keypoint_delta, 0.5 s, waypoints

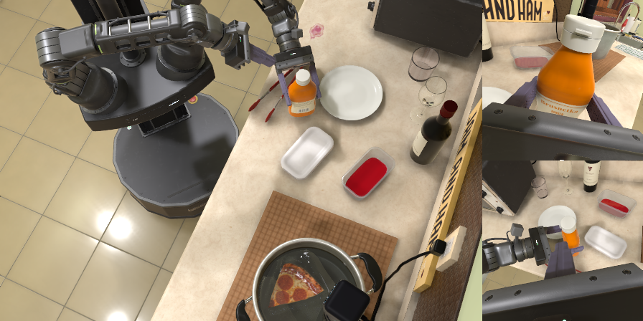R -25 1204 785, 67 74 4, 7 0 -100, 0. L 69 1368 759, 22 34 -91, -97 0 -23, 79. Camera 1491, -8 92 38, 100 8 0

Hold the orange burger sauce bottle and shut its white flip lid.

R500500500 L498499500509500501493500498
